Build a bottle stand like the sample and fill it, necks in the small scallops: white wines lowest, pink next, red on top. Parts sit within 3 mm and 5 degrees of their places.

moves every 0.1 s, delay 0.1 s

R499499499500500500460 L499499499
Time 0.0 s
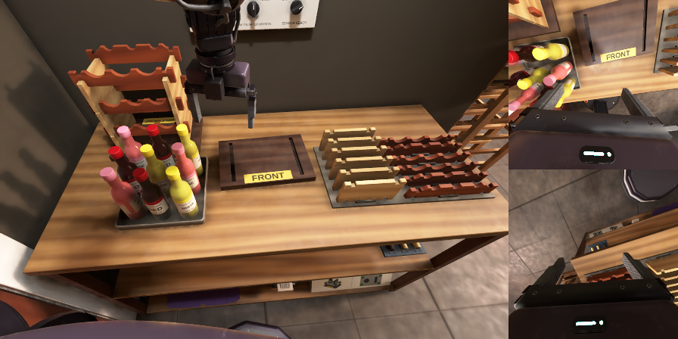C551 R657596296500600500401500516110e588494262 L484586353500600500599500484110e431503299 E509551

R503497494500500500460
R511494486500500500460
R520490477500500500460
R527487468500500500460
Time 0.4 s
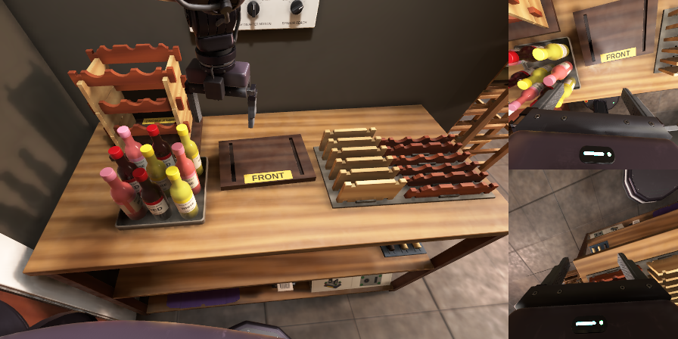C551 R659595294500600500401500516092e590494261 L484586353500600500599500484110e431503299 E509551

R530486464501500500460
R531486463500500500461
R531485464500500499500 L498500499
R531485464
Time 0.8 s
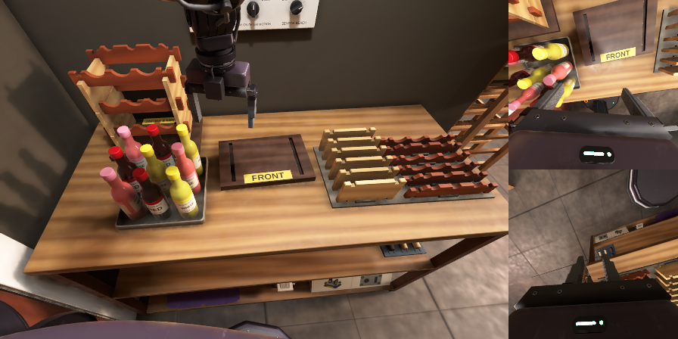C551 R673589279499600500401499516034e597495254 L484585353500600500599500484110e431503299 E509551

R531485464
R531486464
R531486464
R531486464
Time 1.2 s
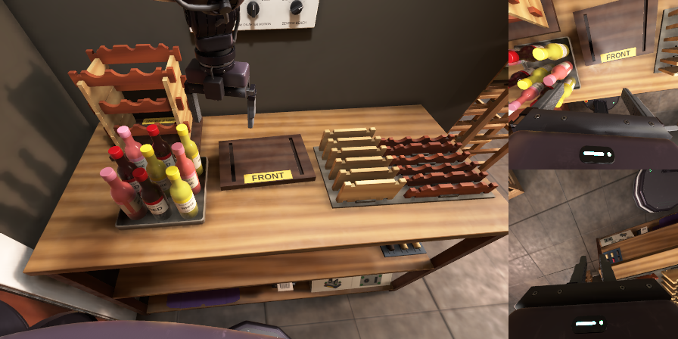C551 R689582262500600500401500516024e605498245 L484586353500600500599500484110e431503299 E509551

R525488470
R518490478
R510493487
R503497495
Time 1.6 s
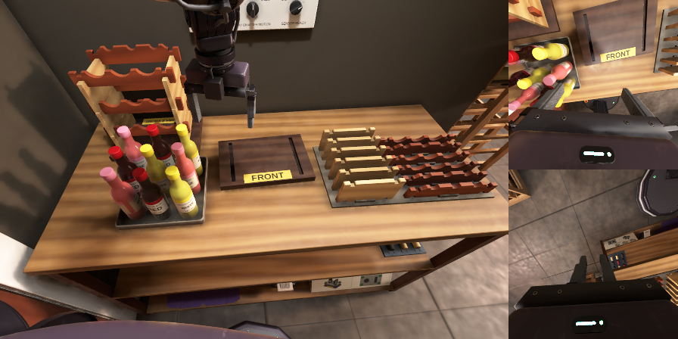C551 R699578251500600500401500516024e613504237 L483585354500600500599500484110e430503300 E509551

hold
hold
hold
hold
R498499498
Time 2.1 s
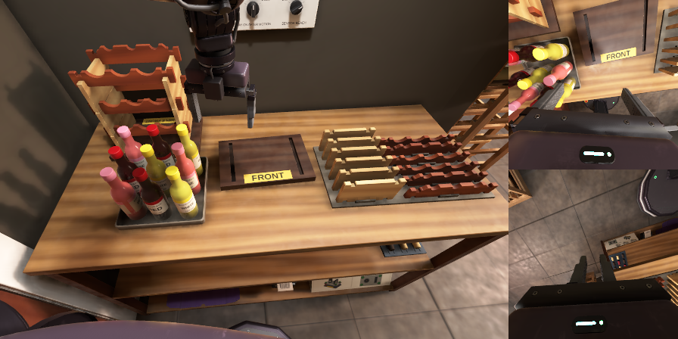C551 R700578250500600500401500516024e614504236 L484586354500600500599500484110e431503299 E509551

R497498498
R498497498
hold
hold
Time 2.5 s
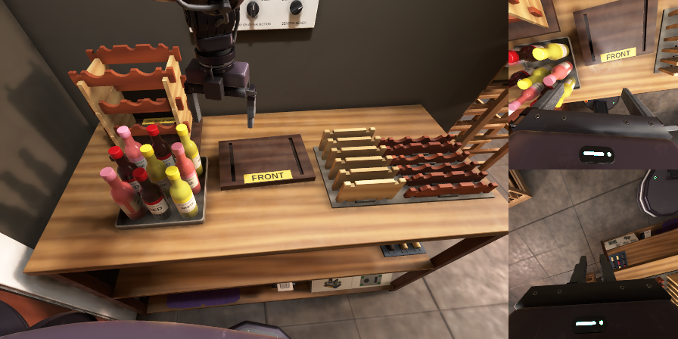C551 R700577250500600500401500516024e613504236 L484586354500600500599500484110e430503300 E509551

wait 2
R499500498500499500500
R500501497499498499500
R501503496497498498500
R502504495496497497500
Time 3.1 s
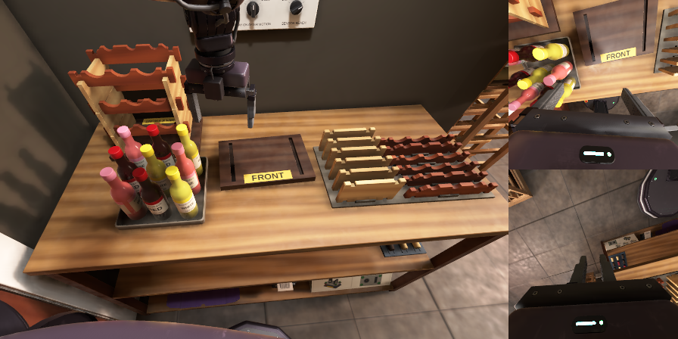C551 R700578249500600500401501514024e614504236 L484586354500600500599500484110e431503300 E509551

R503505493495496497500
R505505491494495496500
R506506489492494495500e498502515
R507507486490492495500e496503518
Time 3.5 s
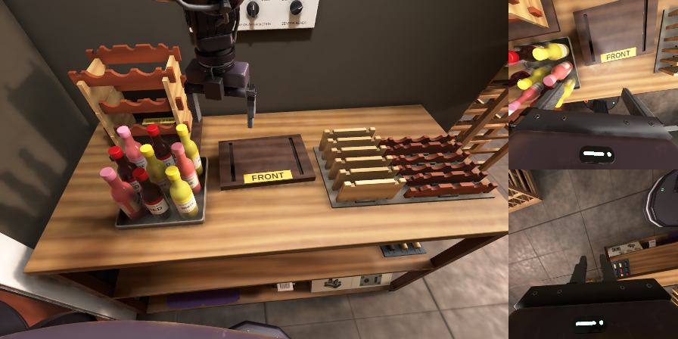C551 R702580247505600492401506508024e613505241 L484586354500600500599500484110e431503299 E509551

R508506483489491494500e497505520
R510505480487490494500e497507522
R511504478484489494500e497509524
R511501476482487494500e495511527
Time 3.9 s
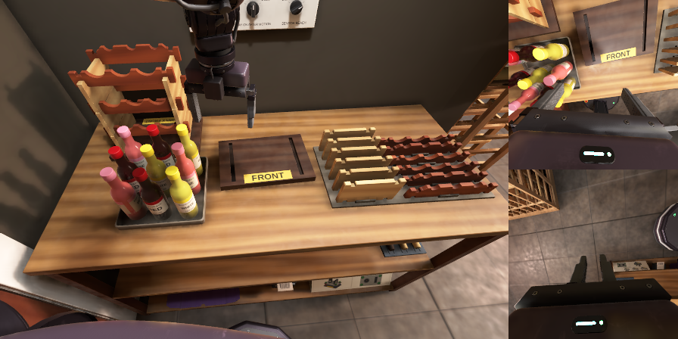C551 R706584240516596477401514493024e611506249 L484586354500600500599500484110e431503299 E509551

R511498473479486494500e494514529
R511493470476485495500e494517529
R511487469473484496500e494519530
R511482469471483497500e493522531
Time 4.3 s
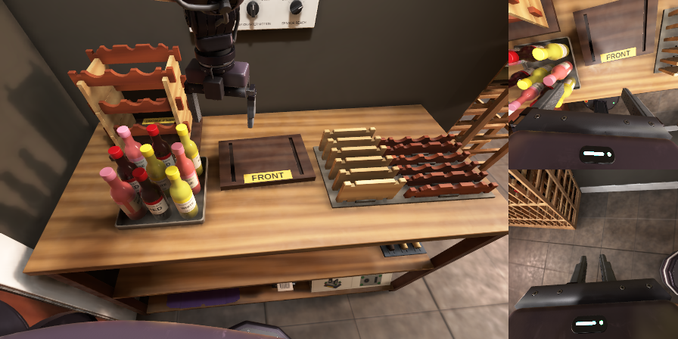C551 R712583228530583453407516468024e609511261 L484585353500600500599500484110e430503299 E509551

R511476471467482498500e492526531
R509469474464482500500e491530530
R507463479460482502500e490534529
R505457485457483503500e489537527
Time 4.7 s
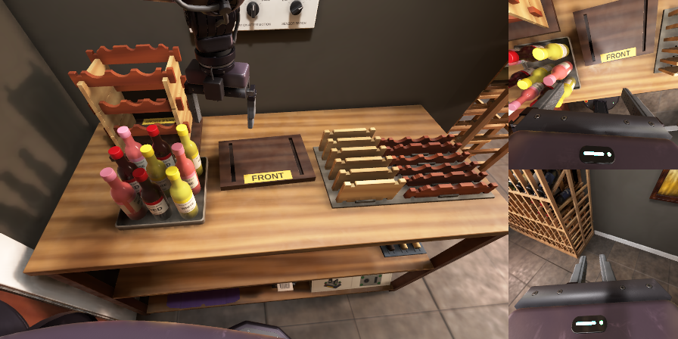C551 R717574216548552430420494441024e605522274 L484586353500600500599500484110e430503299 E509551

R503453492455485504500e489541525
R501452499455487504500e489543521
R499457504457489501500e490547516
R499464504463489496500e495549509
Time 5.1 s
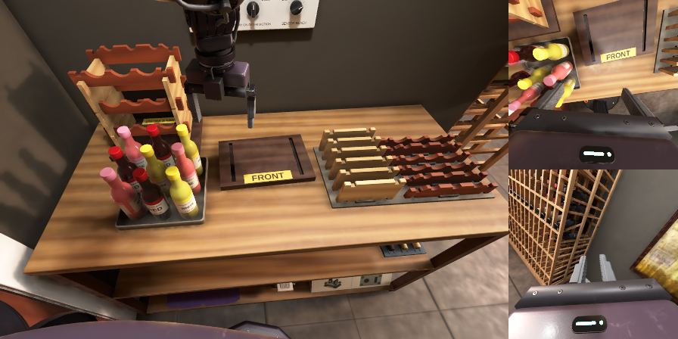C551 R719556212563511423434454440024e600538284 L484586353500600500599500484110e431503299 E509551

R499470501471488492500e499551502
R499476500478487491500e501552496
R499478503480485491500e502550491
R497480508481483493500e503546487
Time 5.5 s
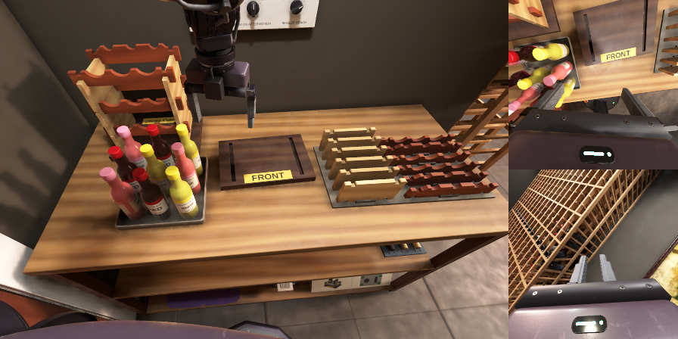C551 R719541214575466443439431461024e599559286 L484585353500600500599500484110e431503299 E509551

R496483513481482496500e501546484
R495487520481482500500e500545480
R497493531479482505500e497542479
R500502548474482510500e494540479
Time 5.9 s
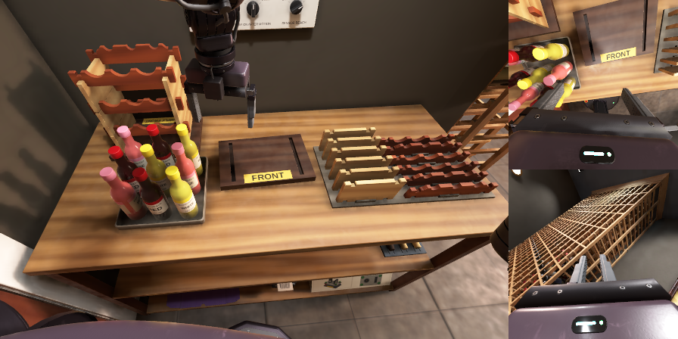C551 R719534220584450477445424466024e600579279 L484586353500600500599500484110e431503299 E509551

R501517566469483515500e490539480
R498534579466483519500e485538480
R492549581464483520500e483535479
R484560574464484520500e482532478
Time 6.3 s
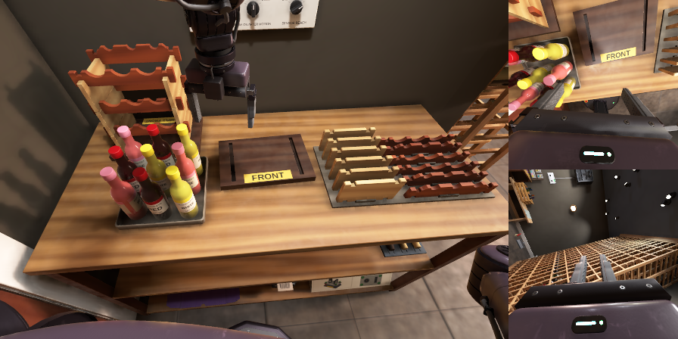C551 R719539244592465515466407489024e596596270 L484585354500600500599500484110e431503300 E509551

R477568564465485520500e482529477
R470573553466486520500
R464575541467486520500
R459574530469487519500
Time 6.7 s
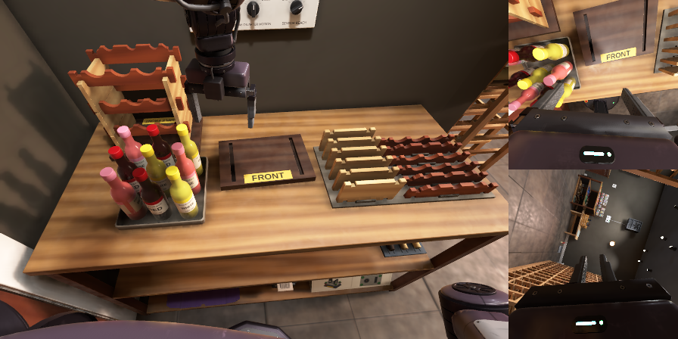C551 R710571277587517545496409542024e587610260 L484586353500600500599500484110e431503299 E509551

R457570519471488518500
R455567510473489517500
R454562503475489516500
R455556498478490516500
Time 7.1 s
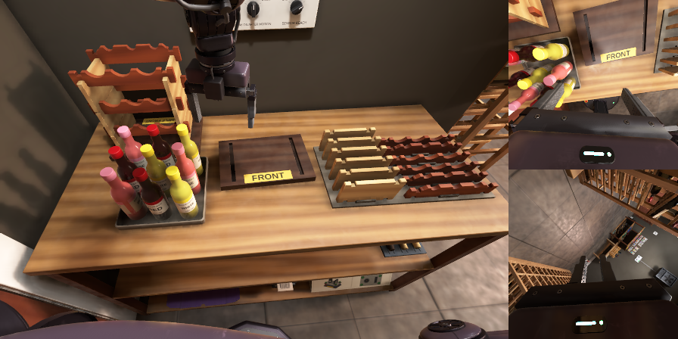C551 R691603287568559542506438578024e580619247 L484586353500600500599500484110e431503299 E509551

R457549494480492515500
R459542490481492514500
R462536488483493512500e490506482
R466530488486494511500e491505482
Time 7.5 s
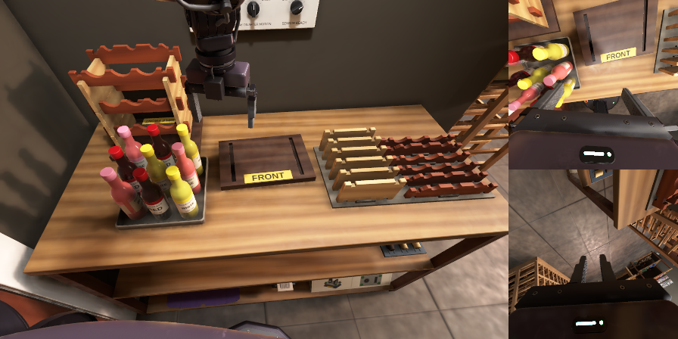C551 R672626285547584527505467594024e574623239 L484586353500600500599500484110e431503299 E509551

R470524488488495510500
R475518489490497508500
R480514490493497506500
R485510492495498504500
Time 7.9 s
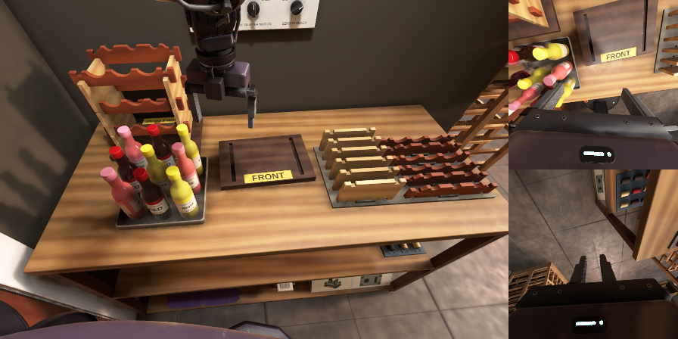C551 R659637280533594512501486599024e571624232 L484586353500600500599500484110e431503299 E509551

R491505496497499502500
R496501498
hold
hold
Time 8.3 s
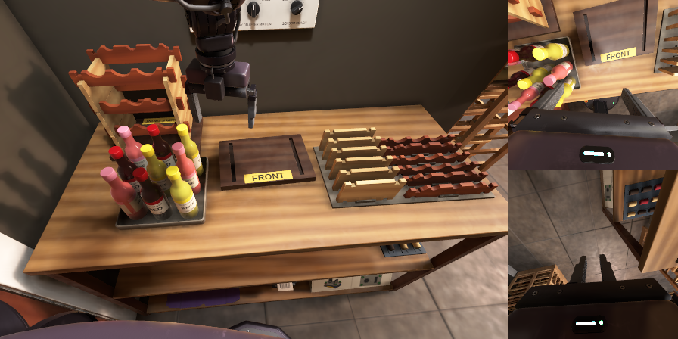C551 R655641278529595508500491600024e569625230 L484586353500600500599500484110e431503299 E509551

hold
hold
hold
R500499500
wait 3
R499496499 L499497499
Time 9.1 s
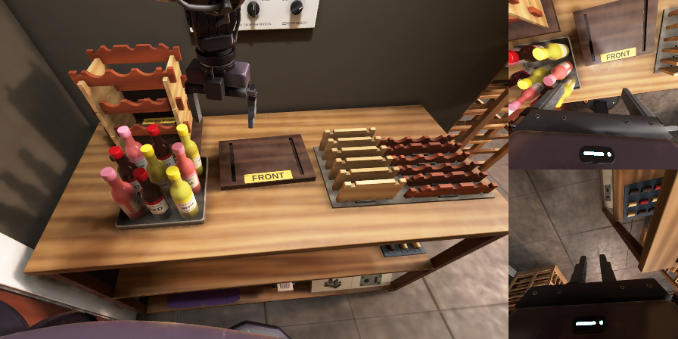C551 R655641278529595508500491600024e569625231 L484586353500600500599500484110e431503299 E509551

R499490499e503491499 L499491499e502493501
R499483499e503482499 L499484499e501484501
R499477499500500500500e502478500 L499477498e502479501
R499474498e504478502 L498473498e502478500
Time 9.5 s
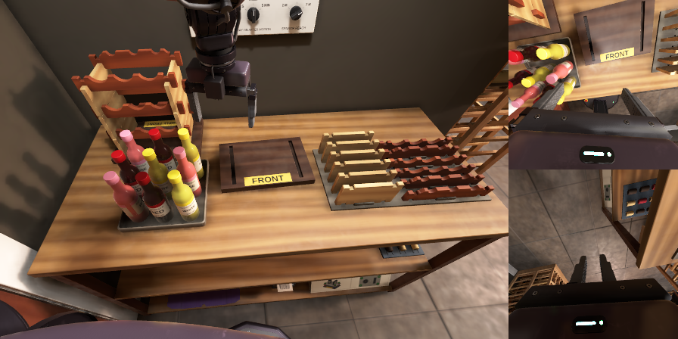C551 R655640278529595508500492600024e570626231 L484585353500600500599500484110e431504299 E509551

R499474499e504479502 L498474499e503479500
R499478499e503480501 L499479499e503481501
R499480500e502480500 L499481499e502482502
R499480499e502479499 L499482499e502482502
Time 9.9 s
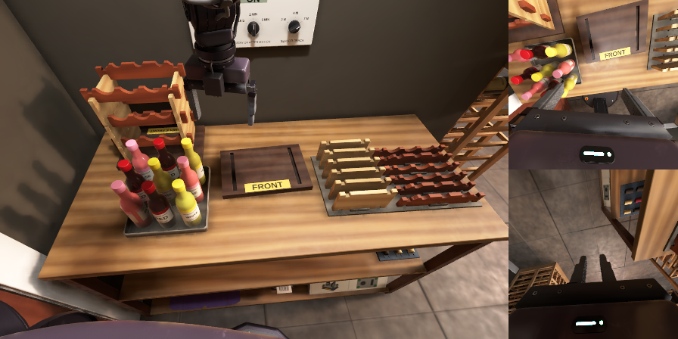C551 R656639278529595508500492600024e570626231 L484583353500600500599500484110e431504299 E509551

R498480499e501479499 L499481499e502481502
R498478499e502479500 L498479499e502480501
R499479499e502479500 L498479499e502480501
R499482499e501479499 L499482499e502482502
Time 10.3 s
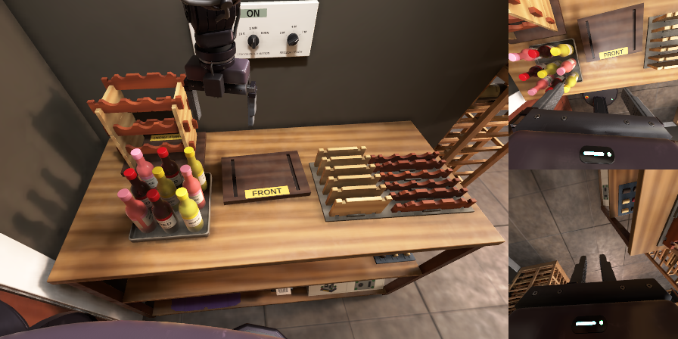C551 R655639278529595508500492600024e570626231 L484584353500600500599500484110e431504299 E509551

R499489499e500483498 L499489499e501486503
Re501492498
hold
hold
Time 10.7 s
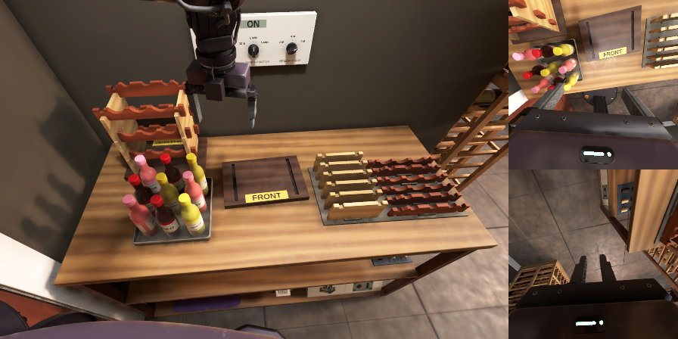C551 R655641278528596508500492600024e569625230 L484586353500600500599500484110e431503300 E509551

R499497499500500500500
hold
R499498499 B500499502
B501495509
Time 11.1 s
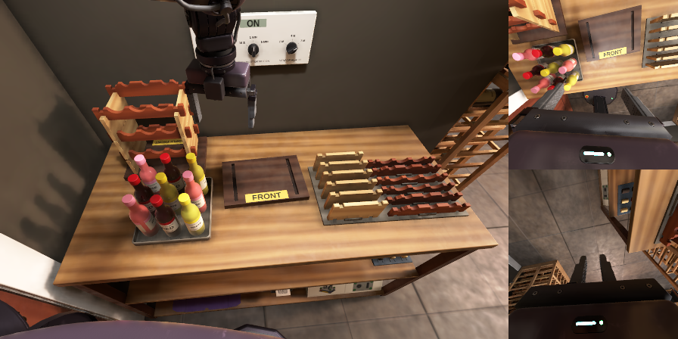C551 R655641278528596508500492600024e569625230 L484586353500600500599500484110e431503299 E509551

B503489521
B505482535
B507475547
B509470557
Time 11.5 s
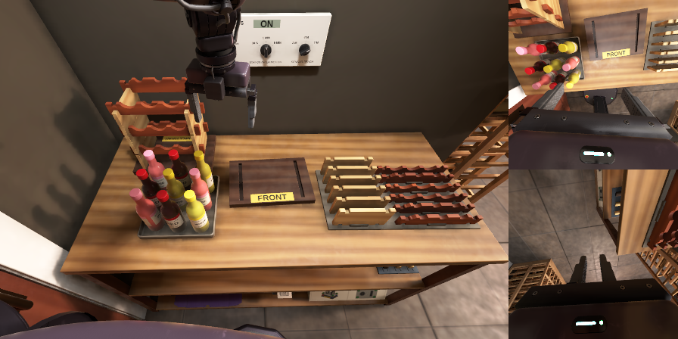C551 R656640278529596508500492600024e569625229 L484586354500600500599500484110e432503301 E509551

B511466564
B512463570
B512462573
B512462574
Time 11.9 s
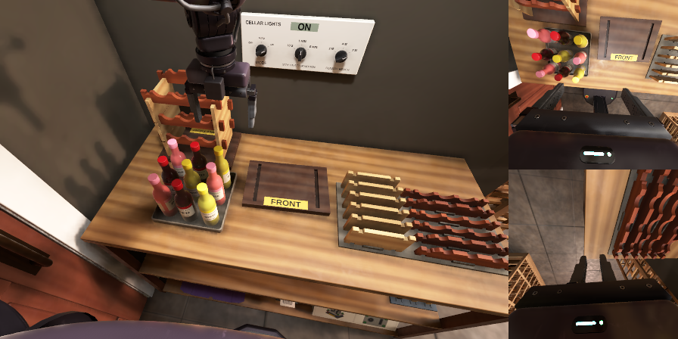C551 R655641278528596508500492600024e568625229 L484586354500600500599500484110e431503301 E509551

B512464572
B511466568
B510469560
B508474550
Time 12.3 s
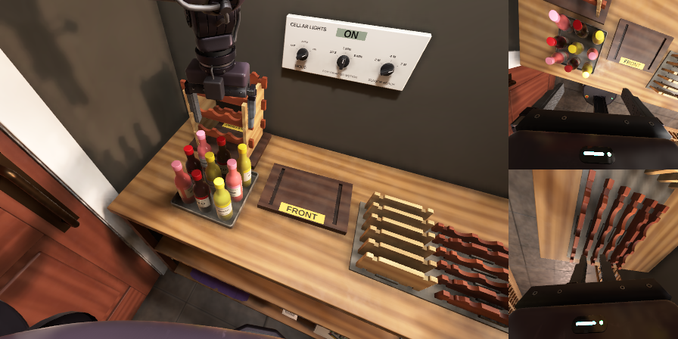C551 R655641278528596508500492600024e569625231 L484586354500600500599500484110e431503299 E509551

B506480539
B503486527
B501493514
hold
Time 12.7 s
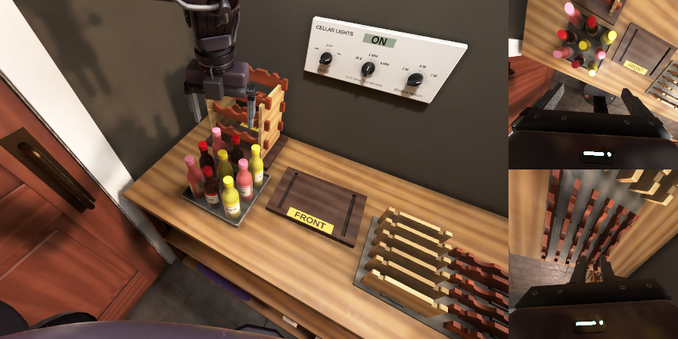C551 R655641278528596508500492600024e568625230 L483586353500600500599500484110e430503299 E509551

hold
hold
hold
hold
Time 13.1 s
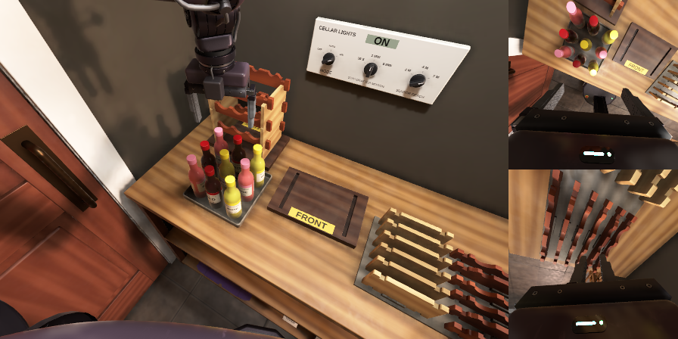C551 R655640278528596508500492600024e570625231 L484586353500600500599500484110e431503299 E509551

hold
hold
hold
hold
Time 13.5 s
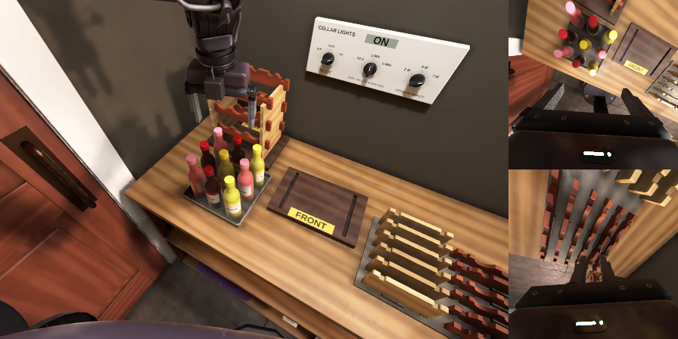C551 R655641278528596508500492600024e569625231 L484586353500600500599500484110e431503299 E509551

hold
E490500
E466499
E439498
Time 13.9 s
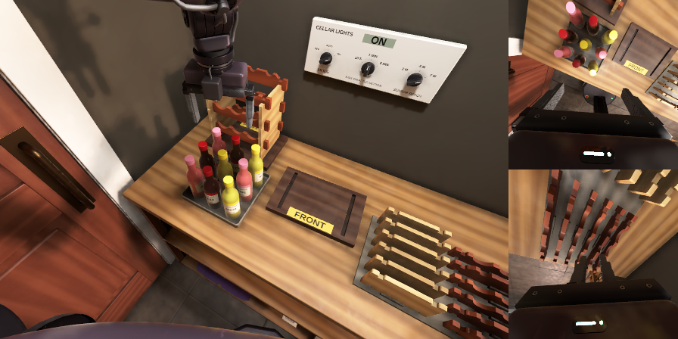C551 R654641282528596509497492600024e570625232 L481586353500600500599500486110e430503298 E508551

E423497
E429498
E453499
hold
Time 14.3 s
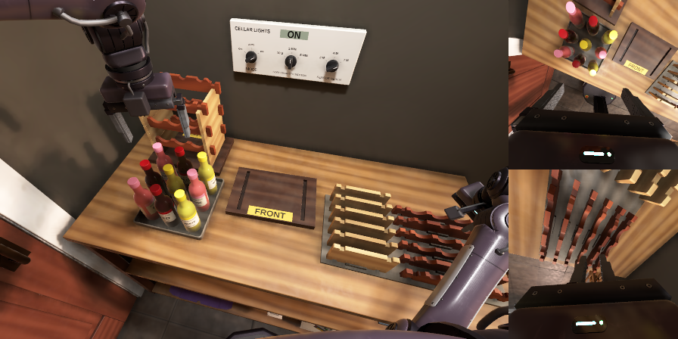C550 R632641324524596516468492595024e566625252 L446586342500600500599500516110e413504274 E491550

hold
hold
hold
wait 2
R489501506500503499500
